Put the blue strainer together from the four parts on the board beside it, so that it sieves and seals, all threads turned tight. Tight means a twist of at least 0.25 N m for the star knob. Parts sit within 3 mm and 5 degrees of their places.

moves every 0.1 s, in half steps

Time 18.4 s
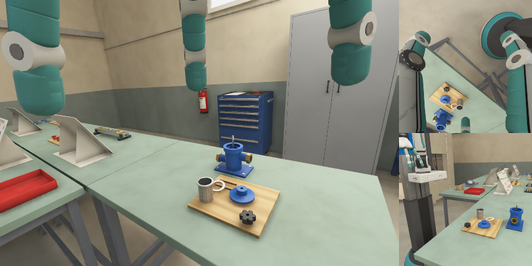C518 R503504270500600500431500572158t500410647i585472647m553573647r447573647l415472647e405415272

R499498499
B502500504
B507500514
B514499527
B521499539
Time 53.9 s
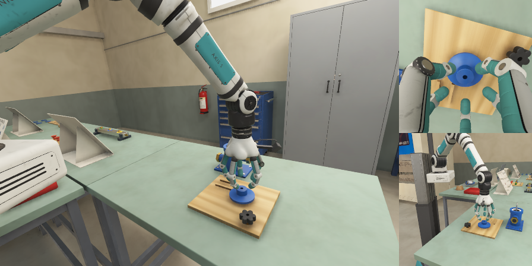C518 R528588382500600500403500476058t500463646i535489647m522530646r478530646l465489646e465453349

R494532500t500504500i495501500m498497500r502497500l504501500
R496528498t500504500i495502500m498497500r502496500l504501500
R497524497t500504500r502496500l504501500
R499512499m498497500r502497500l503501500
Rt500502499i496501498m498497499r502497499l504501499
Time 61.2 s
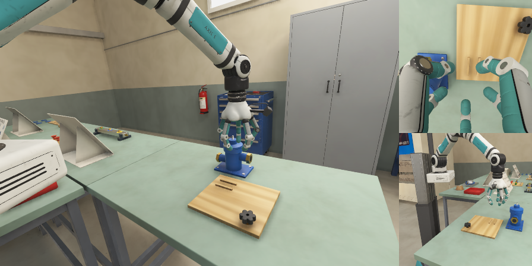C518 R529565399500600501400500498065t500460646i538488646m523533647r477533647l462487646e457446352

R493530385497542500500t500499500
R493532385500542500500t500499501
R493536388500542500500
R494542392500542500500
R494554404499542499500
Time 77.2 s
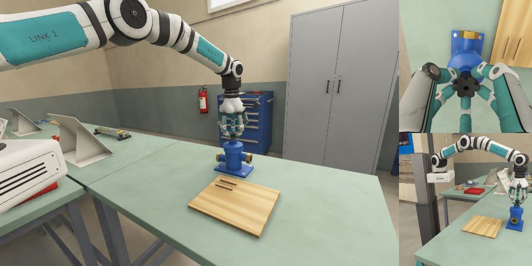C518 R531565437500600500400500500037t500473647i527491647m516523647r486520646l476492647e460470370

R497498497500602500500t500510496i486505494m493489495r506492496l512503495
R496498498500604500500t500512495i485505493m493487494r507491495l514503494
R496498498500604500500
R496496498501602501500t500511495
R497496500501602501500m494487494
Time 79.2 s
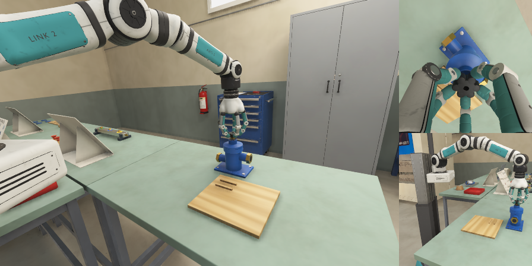C518 R530565437500600500571499429035t500474647i526491647m515522647r486519646l476493646e459470370

R500498500500602500500
R499498499500602500500
R499498499501602499500
R499498499501604499500
R500498497500604500500
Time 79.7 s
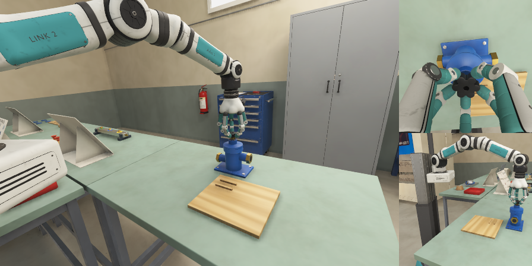C518 R530565437500600500481500402035t500474647i526491647m515522647r486519646l476493646e460470370

R500498497500590500500r505493496l514500494
R499498499500550500500
R497498497500516500500
hold
hold
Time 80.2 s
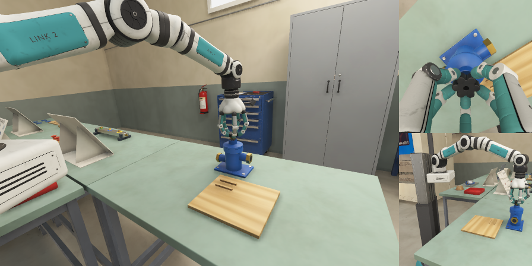C518 R530565437500600500442500419035t500474647i526491647m515522647r486519646l476492646e460470370

R499498499500498500500t500508497i490503496m497491496r503496498l509500496
Rt500502499i497501499m499498499r501499499l502500499
R497498497500498500500t500499500i501500500m501500500r500501500l499500500
Rm501500500
R499498499500494500500t500499500i501500500m501500500r500501500l499500500
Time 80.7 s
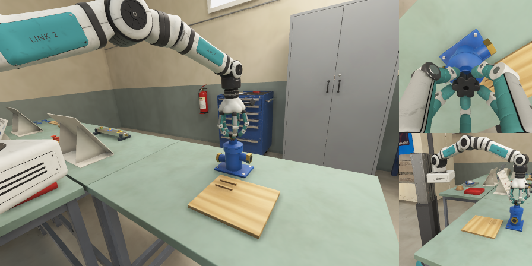C518 R530565437500600500443500418038t500472647i528491647m516523647r485520646l475492647e460470370

R499498499500488500500i501500500m501501500r499501500l499499500
R499498499500472500500t500496500i503499500m503503500r498503500l497498500
R500498497500450500500t500494500i506498500m505505500r495508500l493497500
R499496499500426500500i504498500r495509500
R497496497500408500500m502502500r496508500l495499500
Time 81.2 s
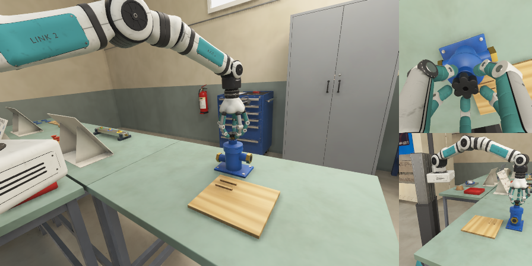C518 R531565437500600499478499402051t500466647i533489647m520528647r481526646l469490647e460471371

R497496497501400499500r498502501
R497498497501398499500r500499501
R499498499500398500500i500501500
R499498499500398500500r501499500
R499498499500396500500
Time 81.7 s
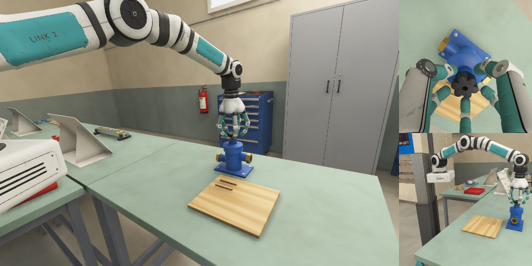C518 R531565437500600500568500427054t500466647i533489647m521528647r479528647l467489647e460470370

R497496497500396500500
R497496497500398500500
R497498497500398500500
R499498499500398500500
R497498500500398500500
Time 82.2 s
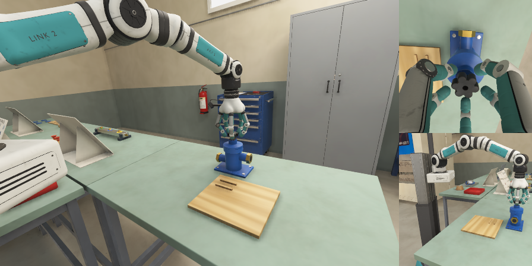C518 R531565437500600500599500516053t500466647i533490647m521528647r480528647l467489647e460470370

R496498498500398500500
R497498497500398500500
R499496499501398499500
R499496499501398499500
R497496497499398499500
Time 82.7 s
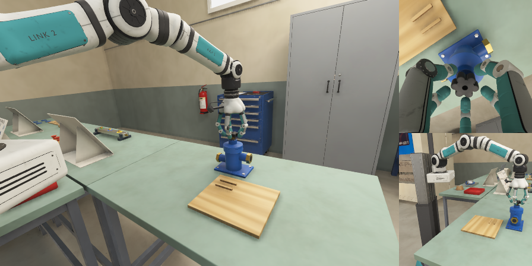C518 R531565437500600501542499591053t500466647i533490647m521528647r480528647l467490647e460469370

R497498497499398499500
R499498499500398500500
R499498499500398500500
R499498499500396500500
R497498497500396500500
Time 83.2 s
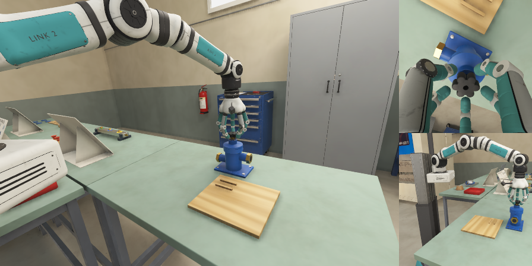C518 R531565437500600501447499585053t500466647i533490647m521528647r480528647l467490647e460470370

R497498497500398500500
R497496497500398500500
R499498499500398500500
R499498499501398499500
R497498500501398499500
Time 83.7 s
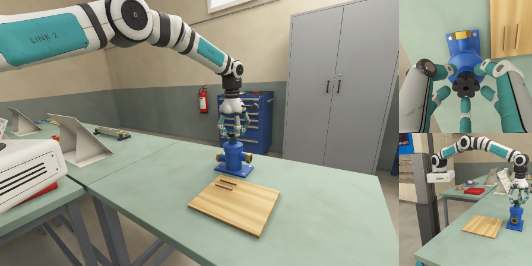C518 R531565437499600500400499503053t500466647i533490647m521528647r480528647l467490647e460471370

R496496498499398499500
R497498497499418499500
R499498499500458500500
hold
hold
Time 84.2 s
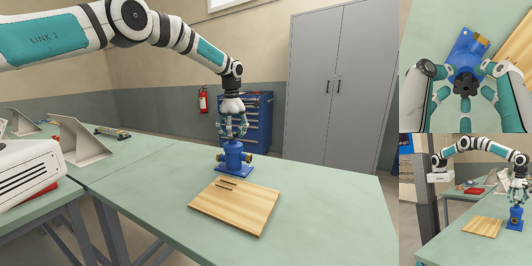C518 R531565437500600499415499448053t500466647i533490647m521528647r480528647l467489647e460471370

Rt500503500i497500500m499498500r501498500l502500500
Rt500506500i494501500m497495500r503495500l505501500
R497496497500502500500m497495500
R497496497500504500500t500506500i494502500m496495500r503495500l505502500
R497498497501506499500t500506500i494502500m496495500r504495500l505502500
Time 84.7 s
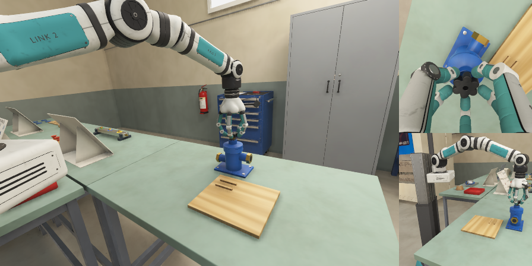C518 R531565437500600500413499450041t500472647i527491647m517523647r482524647l472491647e460471370

R499498499501510499500t500506500i494502500m496495500r501499500l505502500
R499498499500528500500t500501499i494502499m499499499l501500499
R499498499500550500500i493502499r500499499l500500499
R497498497500574500500t500506498i495502498m495495497r504493497l506501498
R496498498500592500500t500510497i491504495m492490495r507489495l511503496
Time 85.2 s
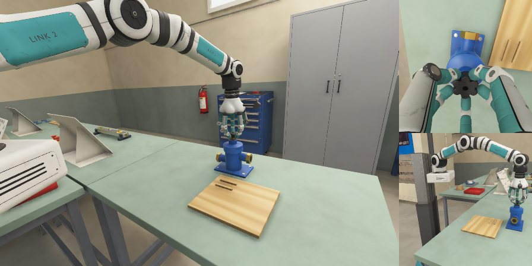C518 R531565436500600500400500494038t500475647i522492647m516521647r483524647l473491647e460470370

R497498500500600500500t500512495i486505492m489486493r510485492l516505493
R497498500500602500500t500512495i486506492l516505493
R497498500500604500500t500511495r509485493
R497498500501604499500m488488493
R497498500501602499500
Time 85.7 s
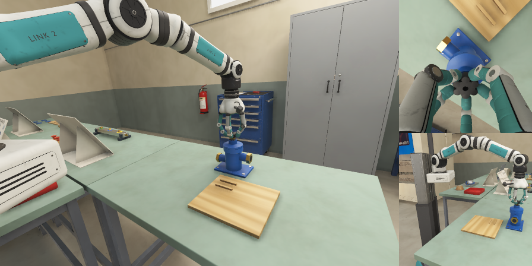C518 R530565436500600500440500580036t500476647i521492647m517520647r485524647l474492647e460470370

R499498501501602501500
R499498501501602501500
R500498500500602500500
R500498500500602500500
R500498500501602499500
